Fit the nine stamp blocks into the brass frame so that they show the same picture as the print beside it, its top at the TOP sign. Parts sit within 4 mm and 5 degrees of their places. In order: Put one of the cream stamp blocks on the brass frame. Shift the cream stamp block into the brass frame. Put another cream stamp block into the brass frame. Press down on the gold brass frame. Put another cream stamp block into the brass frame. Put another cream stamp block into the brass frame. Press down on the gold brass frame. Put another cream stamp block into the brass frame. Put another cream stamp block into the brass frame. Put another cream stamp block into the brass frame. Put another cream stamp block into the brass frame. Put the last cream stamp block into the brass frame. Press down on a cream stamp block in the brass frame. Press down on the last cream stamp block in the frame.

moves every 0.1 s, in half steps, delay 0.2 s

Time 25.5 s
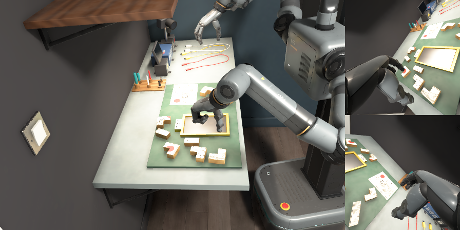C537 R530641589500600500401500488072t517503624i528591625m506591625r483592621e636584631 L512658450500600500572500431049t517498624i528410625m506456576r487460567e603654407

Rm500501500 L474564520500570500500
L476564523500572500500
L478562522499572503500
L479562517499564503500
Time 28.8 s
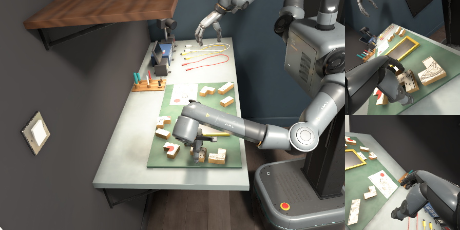C537 R530642589500600500401500488073t517502624i528591625m506592625r483592621e637581627 L502694457500600501486501401049t517498624i528410625m506456575r487460567e582660425

L500512500
L500510500
L500508500
L500506500
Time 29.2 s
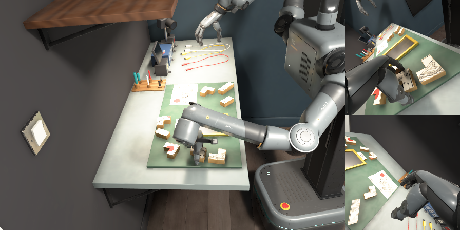C537 R530642589500600500401500488073t517502624i528591625m506592625r483592621e637581627 L502696457500600501486501401049t517498624i528410625m506456575r487460567e582661425

L500506500
L500506500
L500506500
L500506500
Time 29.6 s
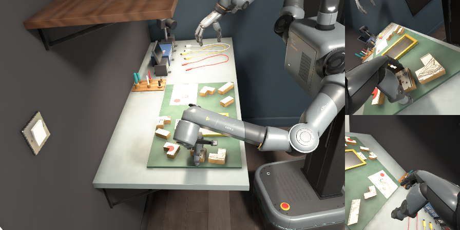C537 R530642589500600500401500488073t517502624i528591625m506592625r483592621e637581627 L502698457500600501486501401049t517498624i528410625m506456575r487460567e582662425

L500500500
Lt500499500
hold
hold
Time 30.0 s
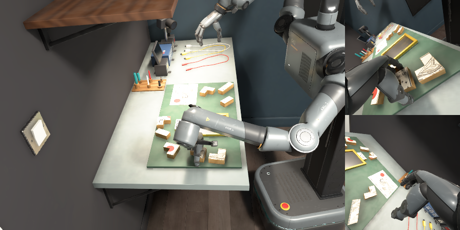C537 R530642589500600500401500488073t517502624i528591625m506592625r483592621e637581627 L502698457500600501486501401049t517499624i528410625m506456575r487460567e582662425

hold
hold
L500496500
L500494500t499499500
Lt499500500
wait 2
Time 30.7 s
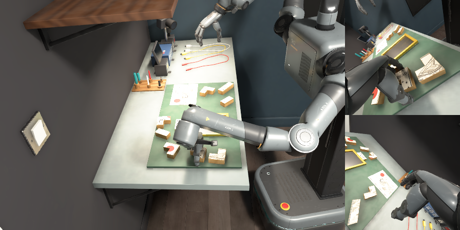C537 R530642589500600500401500488073t517502624i528591625m506592625r483592621e637581627 L502697457500600501486501401048t517498624i528410625m506456575r487460567e582662425

Lt500495500i499505500
Lt501489500i499511500
Li499511500
Lt500490500i499505500
Lt500497500i500504500r500500499
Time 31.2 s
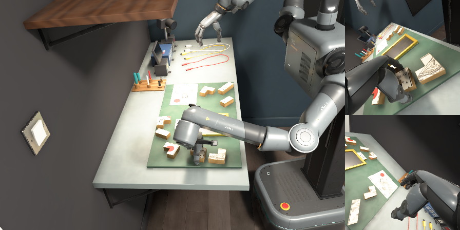C537 R530642589500600500401500488073t517502624i528591625m506592625r483592621e637581627 L502697457500600501486501401038t517491624i527417625m506456575r487460567e582662425

Lt501489499i499512498m500500497r500500497
Lt502482498i499521497
Lt502481498m500500497r500500497
L500494500t502478497i498522496m500500497r500500497
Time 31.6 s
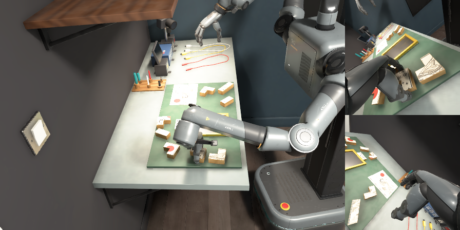C537 R530642589500600500401500488073t517502624i528591625m506592625r483592621e637581627 L502697457500600501486501401035t516489624i527419625m506456572r487460565e582662425

L500482500m500500497r500500497
L501462502500498500500m500500497r500500497
L502440508500492500500t504478497m500500497r500500497
L506440526500474500500
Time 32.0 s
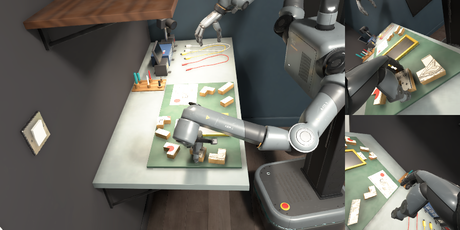C537 R530642589500600500401500488073t517502624i528591625m506592625r483592621e637581627 L502693457500600501486501401034t515489624i527420625m506456569r487460561e582660425

L513460549500452500500m500500497r500499497
L518482567502434499500
L519494578502424499500
L519498584502420499500m500499498r500499499
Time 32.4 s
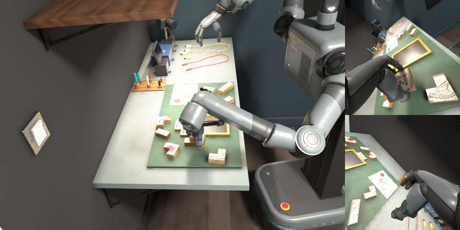C537 R530642589500600500401500488073t517502624i528591625m506592625r483592621e637581627 L504684466499600500519501402034t515489624i527420625m506456566r487459558e588663420

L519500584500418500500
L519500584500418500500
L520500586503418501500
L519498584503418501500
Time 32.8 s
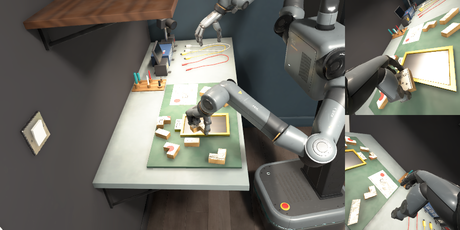C537 R530642589500600500401500488073t517502624i528591625m506592625r483592621e637581627 L508684485499600500572500431035t515489624i527420625m506455564r487458557e594669419

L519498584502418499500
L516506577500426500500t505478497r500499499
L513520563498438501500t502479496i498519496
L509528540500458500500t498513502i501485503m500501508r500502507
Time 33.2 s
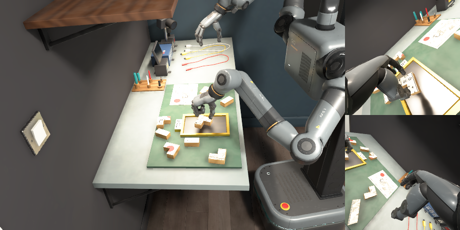C537 R530642589500600500401500488073t517502624i528591625m506592625r483592621e637581627 L513685503499600501599502483008t518471622i525438622m506455564r486458557e587675431

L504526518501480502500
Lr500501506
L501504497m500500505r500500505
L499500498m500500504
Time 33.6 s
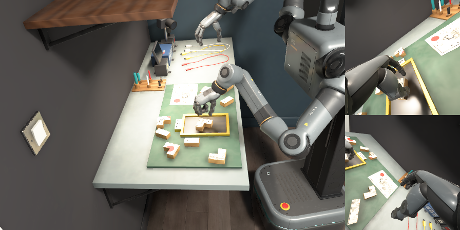C537 R530642589500600500401500488073t517502624i528591625m506592625r483592621e637581627 L514689508497600501600503503025t516482624i526425625m506456571r487459563e585678437

hold
L500498500t500502500i500498500
L501494497500502500500t501507500i501493500
L499490489500506500500t500513500i501487500
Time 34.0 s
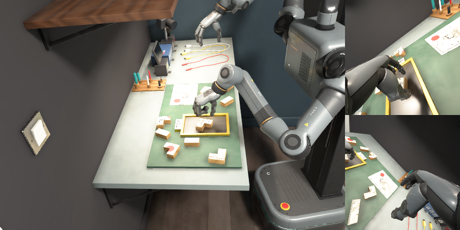C537 R530642589500600500401500488073t517502624i528591625m506592625r483592621e637581627 L514689508497600501600503503028t516484624i526423625m506456575r487459567e585678437

L496488473499520498500t500512500
L494490461498532496500t500508500
L494494456499534498500
L495498462501530497500
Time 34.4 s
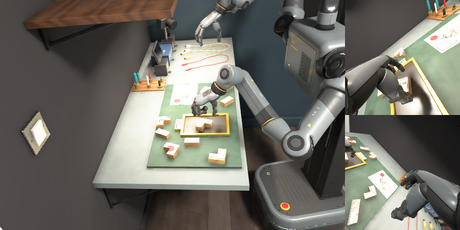C537 R530642589500600500401500488073t517502624i528591625m506592625r483592621e637581627 L513687503499600500599501489047t516497624i527411625m506456575r487459567e587676432

L496500478501518497500
L498500492
hold
hold
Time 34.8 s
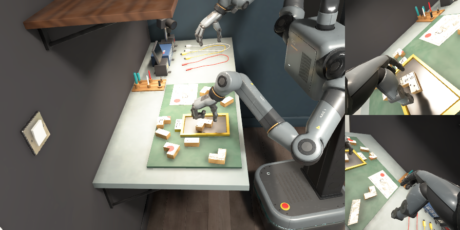C537 R530642589500600500401500488073t517502624i528591625m506592625r483592621e637581627 L512687498500600500597500475049t517498624i527410625m506456575r487459567e590675427

hold
hold
L500500500
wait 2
L504508503498500501500
L504518504
L503524505
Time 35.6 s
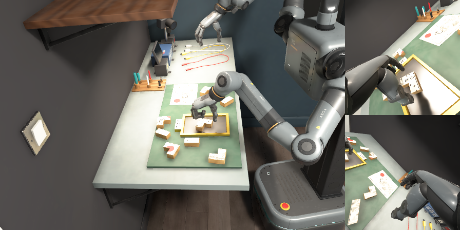C537 R530642589500600500401500488073t517502624i528591625m506592625r483592621e637581627 L512687498500600500597500475049t517498624i527410625m506456575r487459567e591675427

L502528504
L501524502
L500516500
L500508500
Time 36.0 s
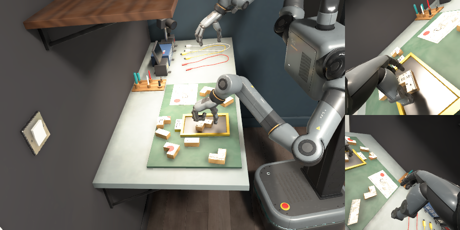C537 R530642589500600500401500488073t517502624i528591625m506592625r483592621e637581627 L513693499500600499597500475049t517498624i527410625m506456575r487459567e592677427

hold
hold
hold
Lt500495500i499507500
Lt500490500i499512500
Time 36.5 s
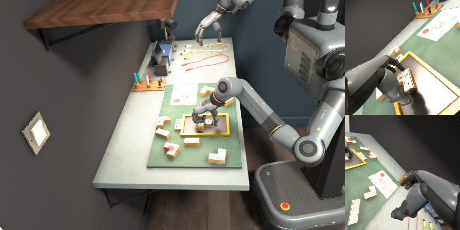C537 R530642589500600500401500488073t517502624i528591625m506592625r483592621e637581627 L513694499500600500597500475049t517498624i527410625m506456575r487459567e593677427

Lt500489500i499512500
Lt500490500i500500501
Lt501498500i500504500m500500499
Lt501491500i499513499m500500497r500500497
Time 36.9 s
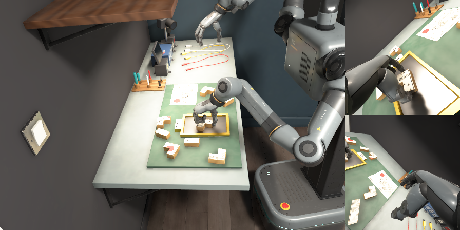C537 R530642589500600500401500488073t517502624i528591625m506592625r483592621e637581627 L513694499500600500597500475037t516491624i527418625m506456575r487459567e593677427

Lt501484499i498523496
Lt501481498m500500497r500500497
L502494499t502478497i498521495m500500497r500500497
L502482499m500500497r500500497
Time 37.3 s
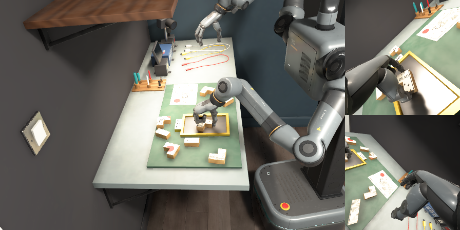C537 R530642589500600500401500488073t517502624i528591625m506592625r483592621e637581627 L513694499500600500597500475035t515491624i526421625m506456572r487459564e593677427

L501464502500498500500t504478498m500500497r500500497
L500446509500494500500m500500497r500500497
L504448521500484500500
L506468535500472500500t505478497m500500497r500499497
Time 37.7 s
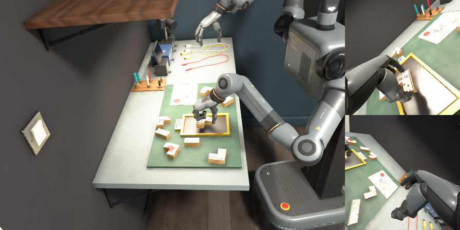C537 R530642589500600500401500488073t517502624i528591625m506592625r483592621e637581627 L513687499500600500597500477035t515490624i526422625m506456568r487459560e590675428

L506494544500468500500
L504516540500470500500m500500497
L504526527500478500500m500499498r500499499
L504526512
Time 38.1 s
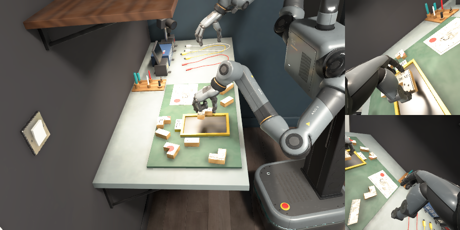C537 R530642589500600500401500488073t517502624i528591625m506592625r483592621e637581627 L514685508500600500600500499035t516490624i526421625m506456565r487458557e583676437

L502520504
L500512500
L500506500500500500500
hold
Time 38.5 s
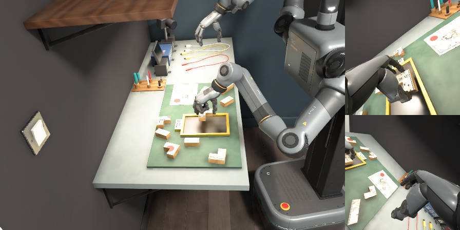C537 R530642589500600500401500488073t517502624i528591625m506592625r483592621e637581627 L515689509500600500600500503036t516490623i526421625m506455564r486458557e584678439

hold
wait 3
L498502501500498500500
L496506500499496503500
L496508500499496503500
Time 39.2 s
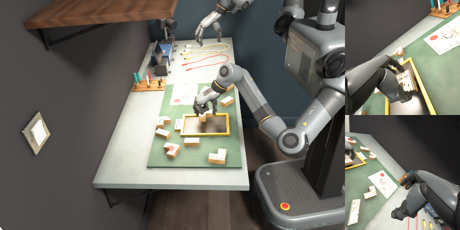C537 R530642589500600500401500488073t517502624i528591625m506592625r483592621e637581627 L514689509500600500600500504036t516490623i526421625m506455564r486458557e584678439

L497508499e498496496
L500506500
L500506500
L501508502
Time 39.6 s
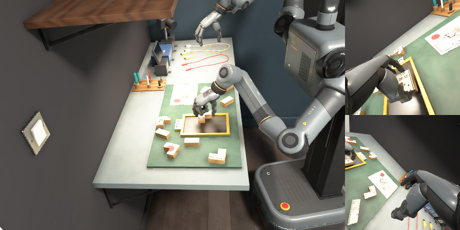C537 R530642589500600500401500488073t517502624i528591625m506592625r483592621e637581627 L514691509499600499600501506036t516490623i526421625m506455564r486458557e584678438

L501508502
L501508502
L501508502
L501506502
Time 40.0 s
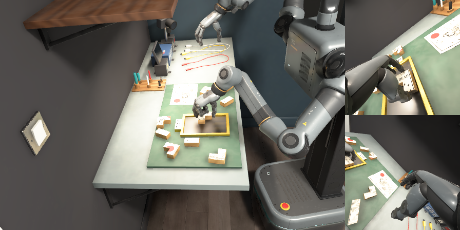C537 R530642589500600500401500488073t517502624i528591625m506592625r483592621e637581627 L514693510499600499600501505036t516490623i526421625m506455564r486458557e584678438

L500504500
L500504500
hold
hold
